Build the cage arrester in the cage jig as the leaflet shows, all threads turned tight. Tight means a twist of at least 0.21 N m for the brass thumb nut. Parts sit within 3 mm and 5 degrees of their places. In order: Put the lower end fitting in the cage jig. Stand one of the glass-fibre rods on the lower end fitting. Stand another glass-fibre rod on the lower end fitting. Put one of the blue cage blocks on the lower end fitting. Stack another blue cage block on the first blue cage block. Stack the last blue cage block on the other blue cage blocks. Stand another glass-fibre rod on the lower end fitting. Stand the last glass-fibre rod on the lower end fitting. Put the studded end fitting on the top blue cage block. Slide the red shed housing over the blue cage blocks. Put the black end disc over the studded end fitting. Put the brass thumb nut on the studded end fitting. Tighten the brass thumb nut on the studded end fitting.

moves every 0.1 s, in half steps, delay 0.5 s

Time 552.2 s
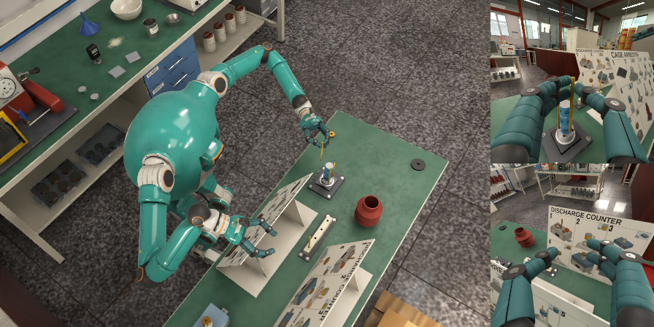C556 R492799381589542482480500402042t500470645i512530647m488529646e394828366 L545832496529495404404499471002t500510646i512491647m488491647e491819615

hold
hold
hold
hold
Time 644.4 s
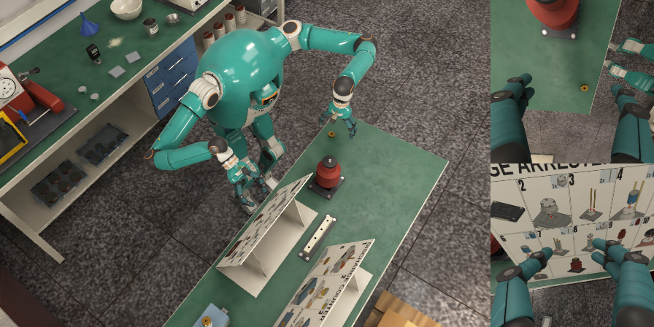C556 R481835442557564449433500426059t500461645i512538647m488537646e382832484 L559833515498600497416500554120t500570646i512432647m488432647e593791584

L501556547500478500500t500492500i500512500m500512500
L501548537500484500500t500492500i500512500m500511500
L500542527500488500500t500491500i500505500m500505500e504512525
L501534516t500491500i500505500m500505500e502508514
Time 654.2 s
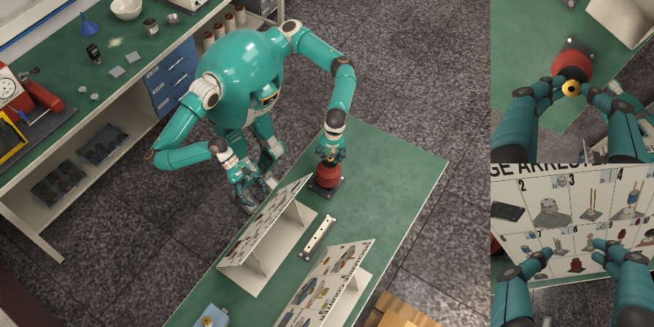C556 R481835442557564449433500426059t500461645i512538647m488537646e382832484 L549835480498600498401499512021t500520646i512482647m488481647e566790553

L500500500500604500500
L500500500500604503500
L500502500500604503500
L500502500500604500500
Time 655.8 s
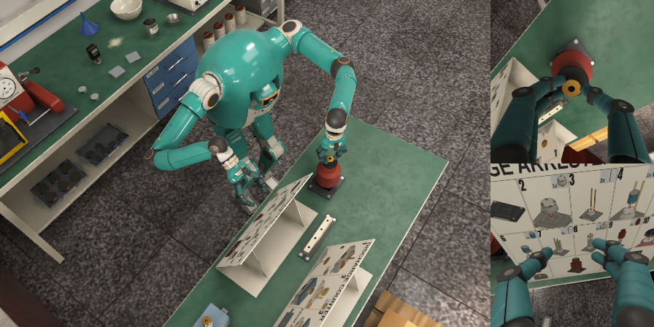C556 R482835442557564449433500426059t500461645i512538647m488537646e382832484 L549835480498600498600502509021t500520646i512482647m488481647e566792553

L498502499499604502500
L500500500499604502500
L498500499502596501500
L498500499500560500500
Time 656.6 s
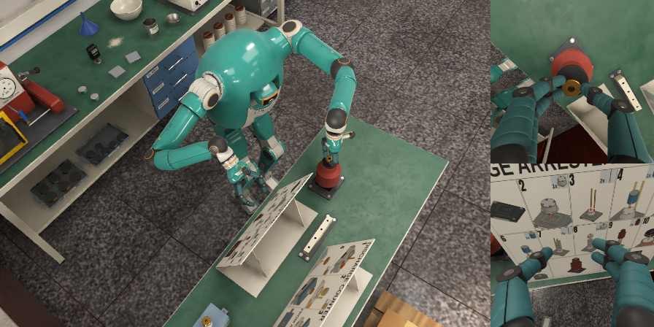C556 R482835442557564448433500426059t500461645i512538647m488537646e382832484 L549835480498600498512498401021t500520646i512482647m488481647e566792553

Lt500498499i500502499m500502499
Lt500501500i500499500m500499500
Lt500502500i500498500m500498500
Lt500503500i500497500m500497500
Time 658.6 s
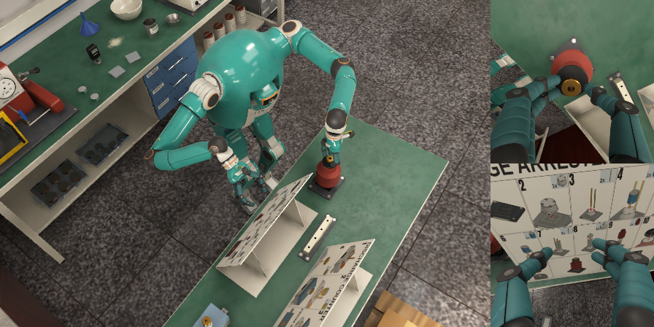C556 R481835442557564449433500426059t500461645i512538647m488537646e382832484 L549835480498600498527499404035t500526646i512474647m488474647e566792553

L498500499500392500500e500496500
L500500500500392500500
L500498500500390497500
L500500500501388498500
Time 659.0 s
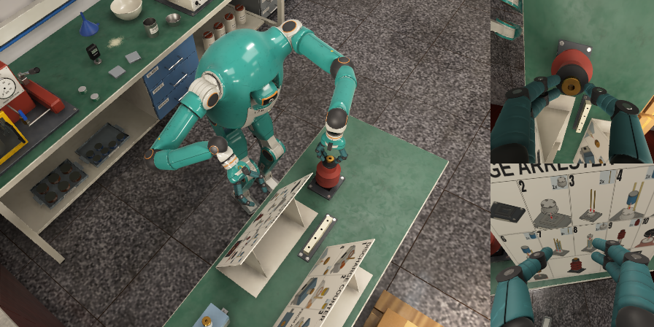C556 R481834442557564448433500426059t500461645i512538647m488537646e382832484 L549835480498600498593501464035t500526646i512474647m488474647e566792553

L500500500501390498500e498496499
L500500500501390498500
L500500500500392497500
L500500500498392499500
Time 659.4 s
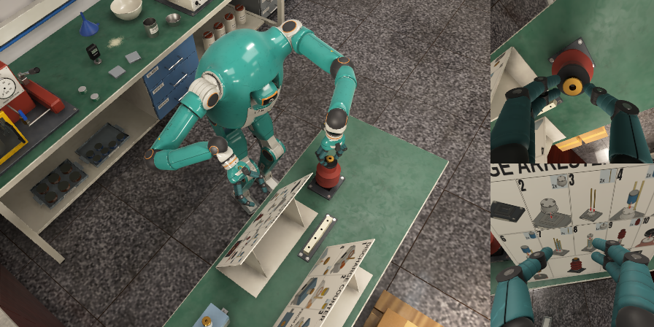C556 R481835442557564448433500426059t500461645i512538647m488537646e382832484 L549835480498600498590503544035t500526646i512474647m488474647e566792553

L502500501498390499500e505496503
L502500501501390498500
L500500500501390498500
L498500499500390500500
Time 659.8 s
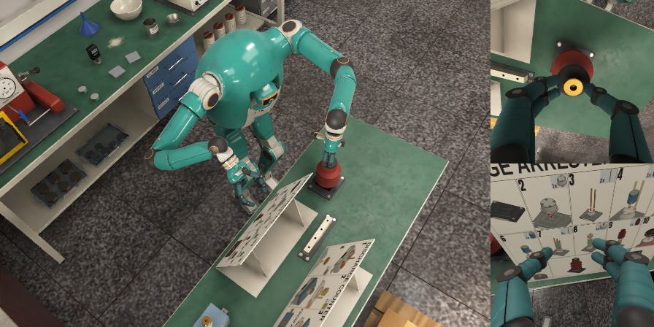C556 R481835442557564449433500426059t500461645i512538647m488537646e382832484 L549835480498600499538502593035t500526646i512474647m488474647e565791553

L500500500498390499500e503496500
L500500500500390497500
L500500500501390498500
L500500500500390500500
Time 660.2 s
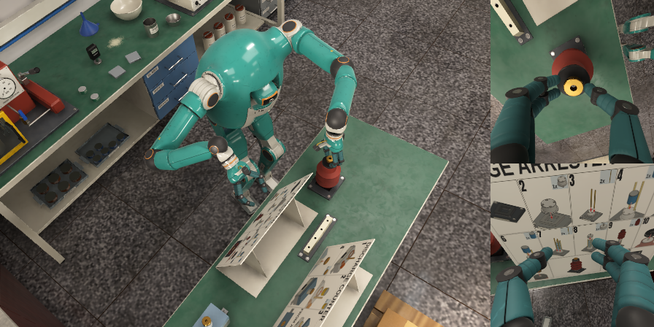C556 R482834442557564448433500426059t500461645i512538647m488537646e382832484 L549835480498600499449500586035t500526646i512474647m488474647e566791553

L500500500501390498500e499494502
L500500500501390498500
L500500500500390497500
L500502500500396497500
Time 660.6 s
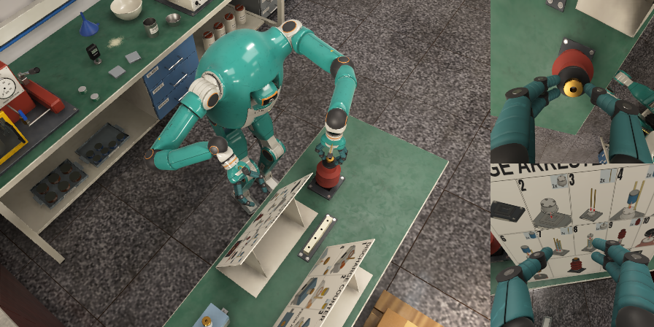C556 R482835442557564449433500426059t500461645i512538647m488537646e382832484 L549835480498600498402499521035t500526646i512474647m488474647e566791553

L500500500500436500500
L500500500500478500500
hold
Lt500495500i500505500m500506500
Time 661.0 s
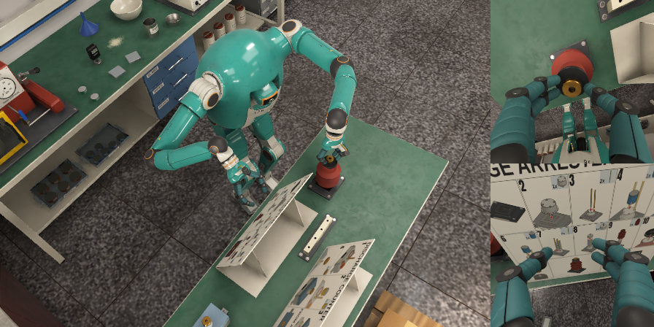C556 R481834442557564448433500426059t500461645i512538647m488537646e382832484 L549835480498600498418497443035t500526646i512474647m488474647e565791553

Li500506500
Lt500495500m500506500
Lt500495500i500506500m500507500
Lt500499500i500506500m500502500
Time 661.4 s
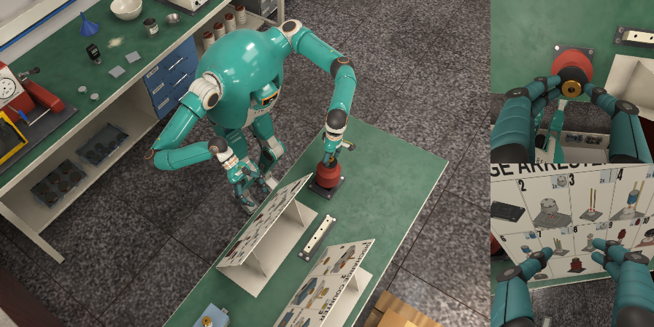C556 R482835442557564448433500426059t500461645i512538647m488537646e382832484 L549835480498600498446498416035t500526646i512474647m488474647e566791553

Li500506500m500501499
Lt500497499i500501499m500504498
Lt500493498i500503499m500506498
Lt500491497i500504498m500508498
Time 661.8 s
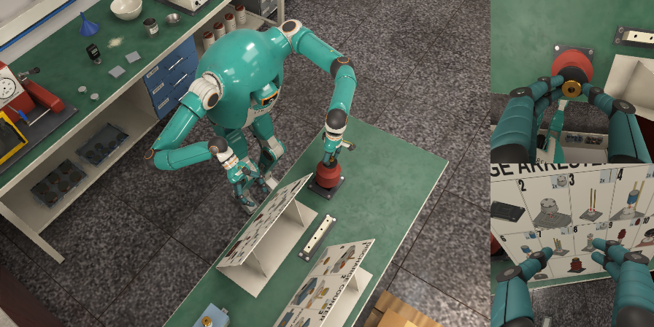C556 R482835442557564448433500426059t500461645i512538647m488537646e382832484 L549835480498600498446498416026t500522646i512480647m488479647e566791553

hold
Li500505498
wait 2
L498500499500546500500t500492497e498494499
L497500500499590502500m500508498
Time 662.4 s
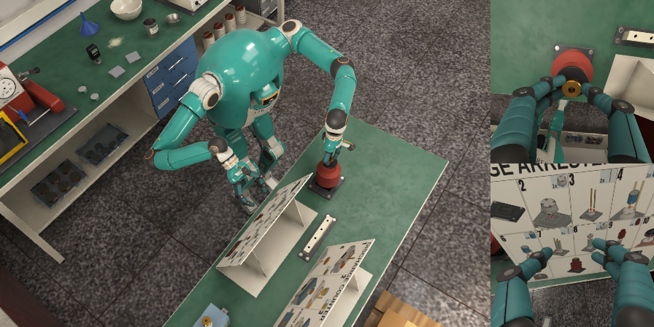C556 R482835442557564449433500426059t500461645i512538647m488537646e382832484 L549835480498600498446498416023t500521646i512482647m488480647e566791553

L497500500500606503500i500506498
L500500500500610503500t500491497m500509498
L498500499499610502500t500490497i500507498
L497500500499610502500e502496501
L499500502500610500500m500509497
L499500502500610500500
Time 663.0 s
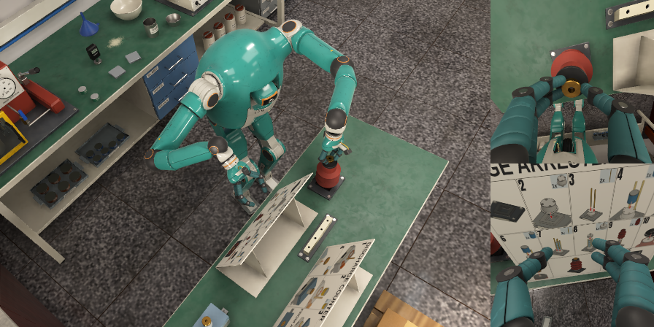C556 R481835442557564449433500426059t500461645i512538647m488537646e382832484 L549835480498600498421497438022t500521645i512482647m488480647e566791553

L499500502500610503500
L499500502500610503500
L499500502500610503500e500498500
L500500503499612502500
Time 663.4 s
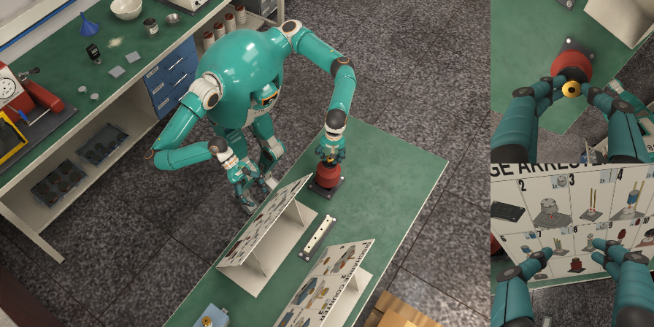C556 R482835442557564448433500426059t500461645i512538647m488537646e382832484 L548835480498600498403499525022t500521646i512483647m488481647e566791553

L500500503499610502500
L500500503502608501500
L502500501502608501500e497496498
L502500501499610502500
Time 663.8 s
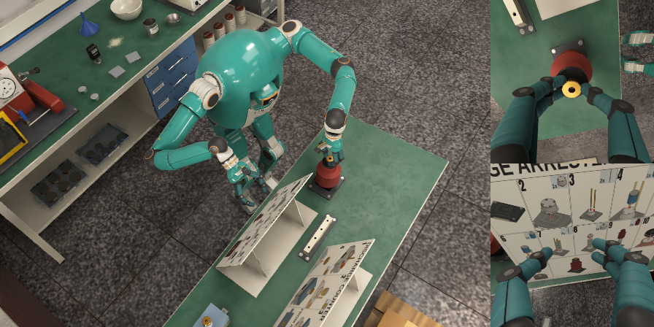C556 R482835442557564448433500426059t500461645i512538647m488537646e382832484 L548836480498600498452501588022t500521646i512483646m488481647e566792553

L502500501499610502500
L502500501502608501500
L503500500502610501500
L501500498499612502500e500496500
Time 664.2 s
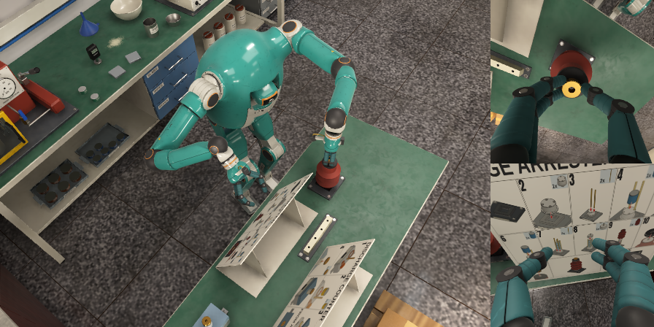C556 R482835442557564448433500426059t500461645i512538647m488537646e382832484 L548836481498600498532502595022t500521646i512483646m488481647e567792554

L501500498499610502500
L501500498500610500500
L501500498500610500500
L501500498500608503500
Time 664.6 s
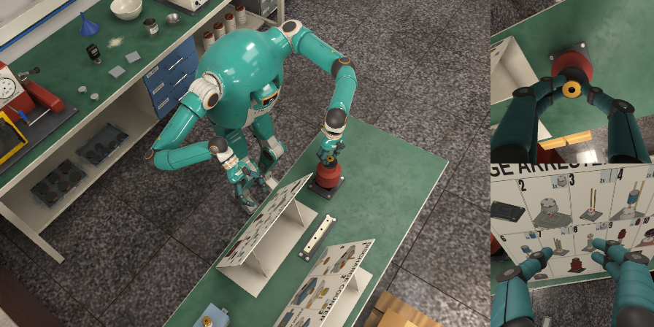C556 R482835442557564448433500426059t500461645i512538647m488537646e382832484 L549836481498600499591502541022t500521646i512483647m488481647e567792554

L500500500500608503500e500496500
L500500500499610502500
L500500497499610502500
L500500497500602500500
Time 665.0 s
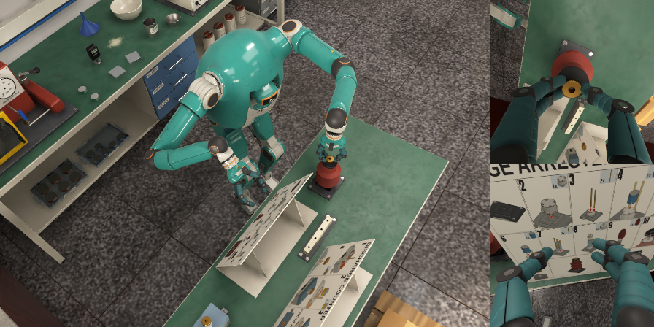C556 R482835442557564448433500426059t500461645i512538647m488537646e382832484 L549836481498600498592501460022t500521646i512483647m488481647e566792554

L498500499500564500500
hold
hold
L500500500500500500500
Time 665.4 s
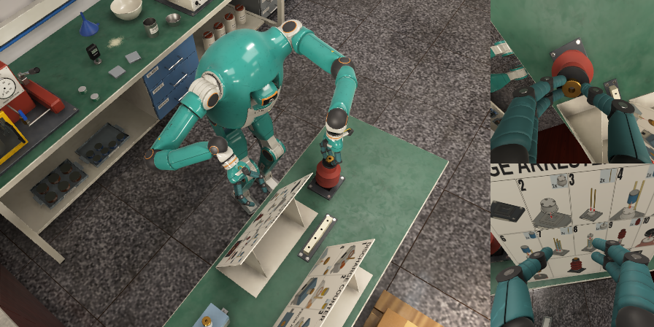C556 R482835442557564449433500426059t500461645i512538647m488537646e382832484 L549836481498600498534499406022t500521646i512483647m488481647e567792554

hold
Lt500492497i500505498m500506498
Lt500497499i500502499m500502499
Lt500501500i500499500m500499500
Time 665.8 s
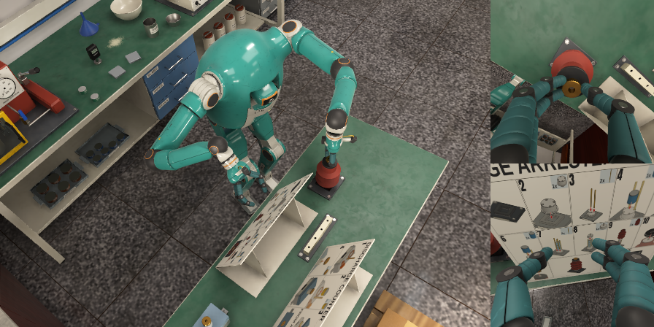C556 R482835442557564448433500426059t500461645i512538647m488537646e382832484 L549836480498600498496498400022t500521646i512483647m488481647e566793553

Lt500502500i500498500m500498500
Lt500503500i500497500m500497500
Lt500504500i500496500m500496500
Lt500505500i500493500m500495500
Lt500503500i500495500
Lm500498500
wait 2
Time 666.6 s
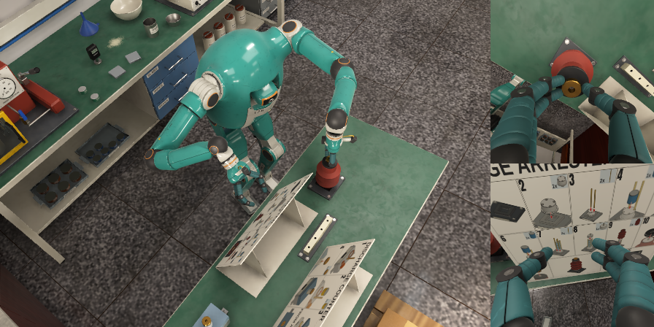C556 R481835442557564448433500426059t500461645i512538647m488537646e382832484 L549836480498600498496498400027t500523646i512480647m488478647e566793553

hold
L500498500500492500500
L500498500500454500500
L498500499501414498500e497494500
L500502500501394498500
L500500500500390497500
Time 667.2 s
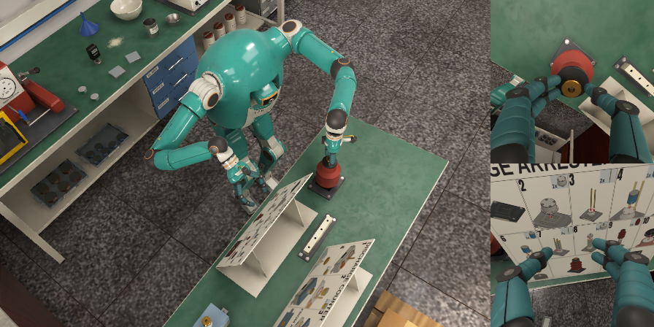C556 R481835442557564448433500426059t500461645i512538647m488537646e382832484 L549836480498600498496498400035t500527646i512475647m488474647e566793553

L500500500500392497500
L500500500500392500500e502496501
L500500500500390500500
L500498500500390497500
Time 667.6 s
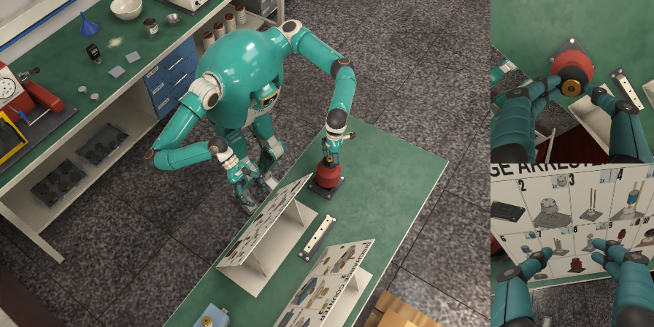C556 R482835442557564448433500426059t500461645i512538647m488537646e382832484 L549835480498600498519499402035t500527646i512475647m488474647e566792553

L500500500501392498500
L500500500500392500500
L500500500501392498500e499494502
L500500500501390498500
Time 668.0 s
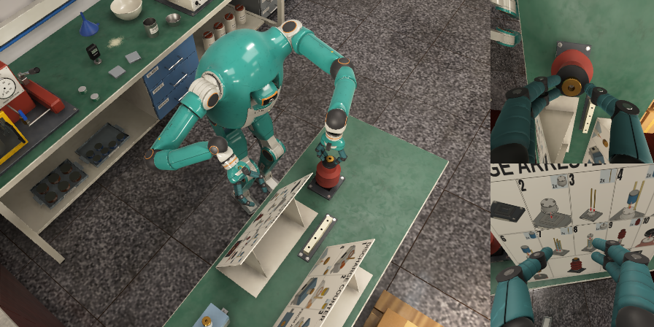C556 R481835442557564449433500426059t500461645i512538647m488537646e382832484 L549836480498600498589501455035t500527646i512475647m488474647e566792553

L500500500500390497500
L500500500500390497500
L500500500498390499500e503496502
L500500500500392500500
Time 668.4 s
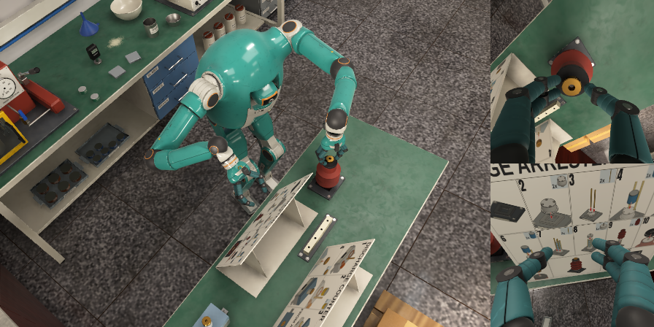C556 R481835442557564448433500426059t500461645i512538647m488537646e382832484 L549836480498600498594503535035t500527646i512475647m488474647e566793553

L502500501501390498500
L500500500501392498500
L500500500500392497500e502496501
L500500500498390499500
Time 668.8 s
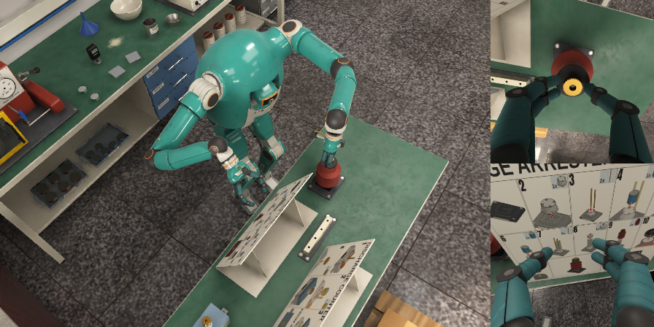C556 R482835442557564448433500426059t500461645i512538647m488537646e382832484 L549836480498600498538502593035t500527646i512475647m488474647e566792553

L500500500498390499500
L500500500500390500500
L500500500501390498500e497496500
L500500500501390498500
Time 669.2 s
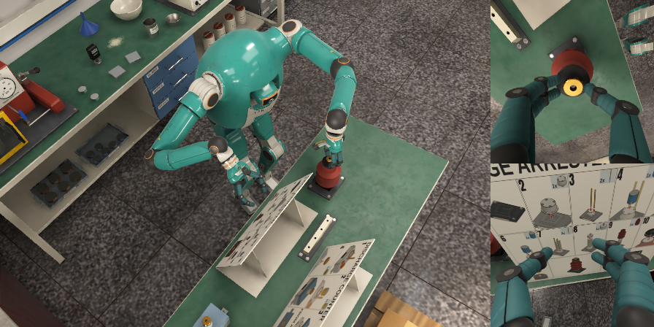C556 R481835442557564448433500426059t500461645i512538647m488537646e382832484 L549836480498600499468501595035t500527646i512475647m488474647e566792553

L500498500501390498500
L500502500501390498500
L500500500500390497500e502494501
L500500500500398497500
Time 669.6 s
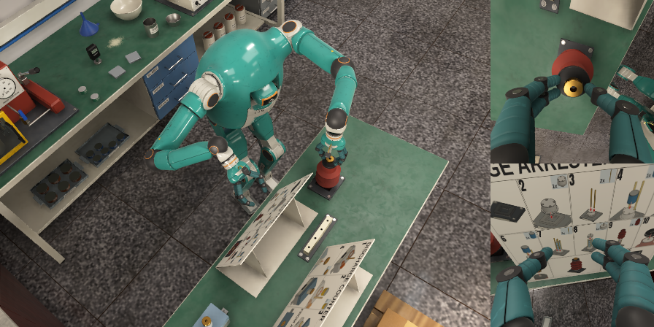C556 R482835442557564449433500426059t500461645i512538647m488537646e382832484 L549836480498600498405499532035t500527646i512475647m488474647e566792553

L500498500500436500500
L500500500500478500500
hold
Lt500495500i500504500m500506500
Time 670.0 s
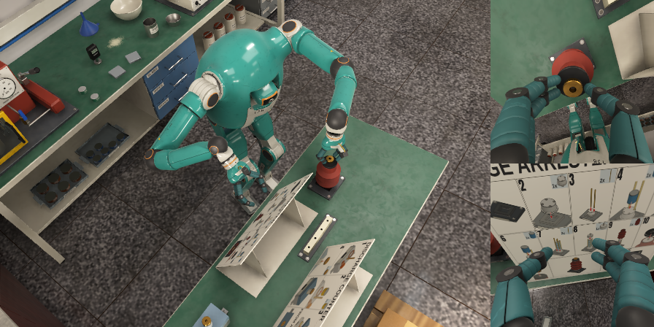C556 R481835442557564448433500426059t500461645i512538647m488537646e382832484 L549836480498600499413498451035t500527646i512475647m488474647e566792553

Lt500494500i500505500
Li500505500m500506500
Lt500494500i500505500m500506500
Lt500499500i500505500m500506500
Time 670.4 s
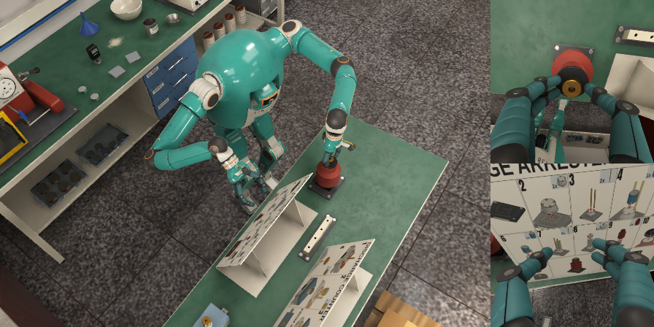C556 R481835442557564449433500426059t500461645i512538647m488537646e382832484 L549835480498600498445497416035t500527646i512475647m488474647e566791553

Li500505500m500502499
Li500505500
Li500502500
Lt500494498i500502499m500506499
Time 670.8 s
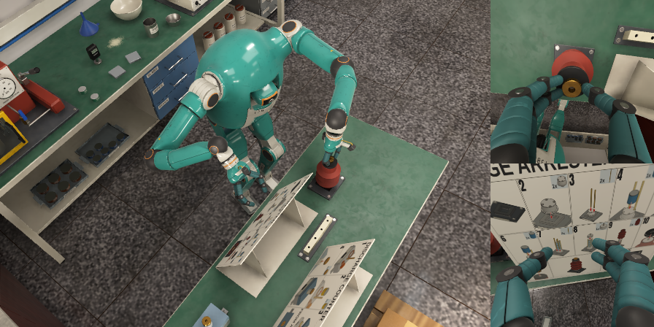C556 R481835442557564448433500426059t500461645i512538647m488537646e382832484 L549836480498600498446498416026t500522646i512479647m488479647e566791553

Lt500491497i500504498m500508498
hold
hold
L498500499499546502500
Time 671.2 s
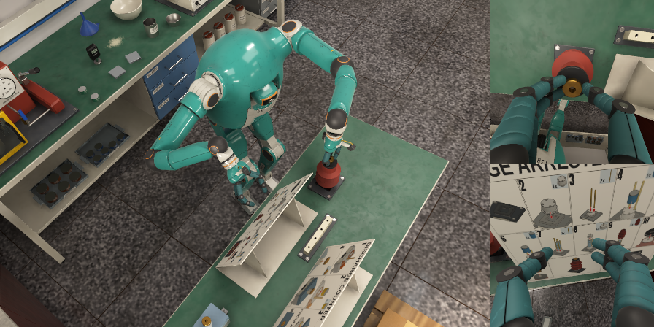C556 R482835442557564448433500426059t500461645i512538647m488537646e382832484 L549836480498600499446498416023t500522646i512483647m488481647e566791553

L498500499499592502500i500505499
L498500499499608502500m500508498
L498500499500610503500t500491497i500506498e497496500
L497500500502610501500t500490497m500509498
L497500500499608502500
L497500500499610502500m500509497
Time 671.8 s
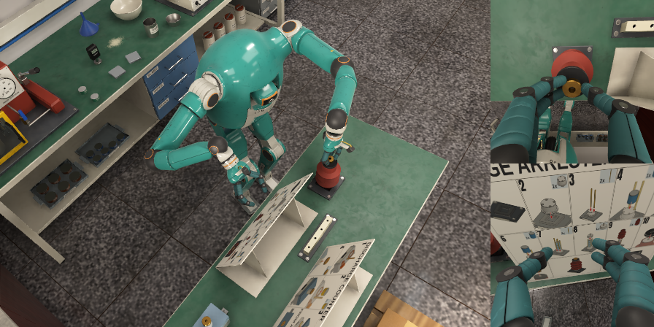C556 R482835442557564448433500426059t500461645i512538647m488537646e382832484 L549836480498600498428497431022t500521646i512483647m488482647e566791553

L500500500499610502500
L499500502499610502500e503496500
L499500502502610501500
L499500502502610501500
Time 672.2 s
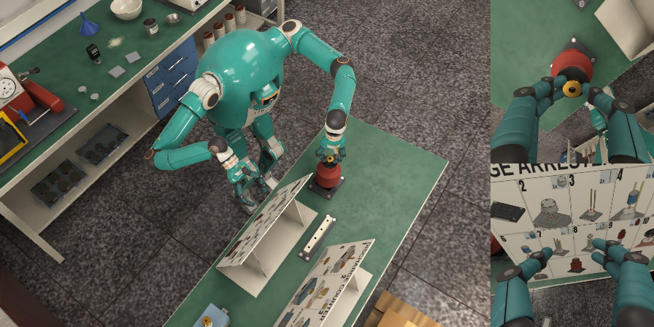C556 R482835442557564448433500426059t500461645i512538647m488537646e382832484 L549836480498600499400498505021t500521646i512484647m488482647e565791553

L499500502500610503500
L500500500499610502500
L502500501499610502500e502496501
L500500503500610503500
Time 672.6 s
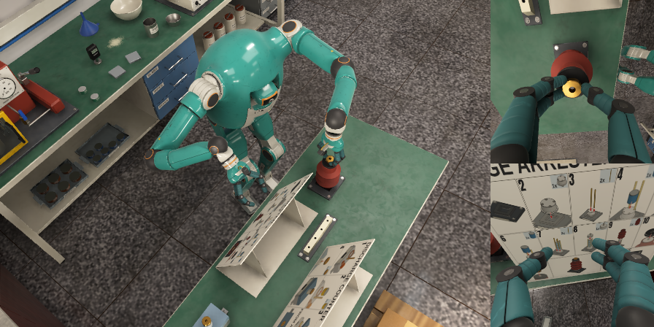C556 R481835442557564449433500426059t500461645i512538647m488537646e382832484 L549836480498600498436500577021t500521646i512484646m488482647e566792553

L502500501502608501500
L500500500500610500500
L500500500499612502500
L502500501500612503500
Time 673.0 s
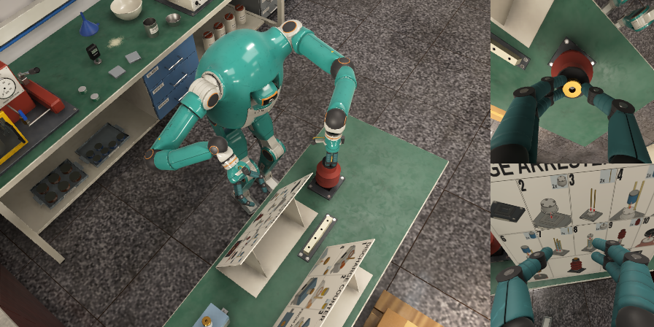C556 R482835442557564448433500426059t500461645i512538647m488537646e382832484 L548836480498600498513502599021t500521646i512484646m488482647e566792553

L502500501502610501500e500496503
L500500500500608500500
L501500498499610502500
L503500500500610503500
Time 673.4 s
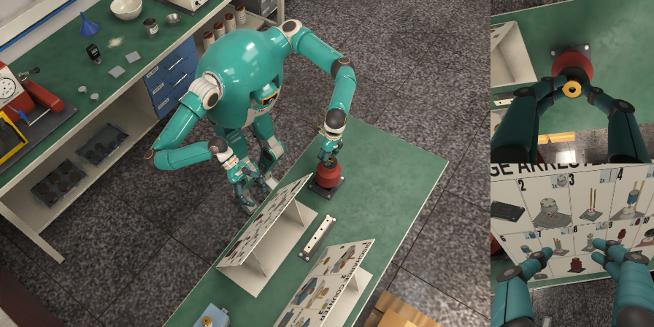C556 R481835442557564448433500426059t500461645i512538647m488537646e382832484 L549836481498600498581503558021t500521646i512484646m488482647e566792554

L501500498500610503500
L500500500499610502500e502496501
L500500500500610500500
L501500498500610500500
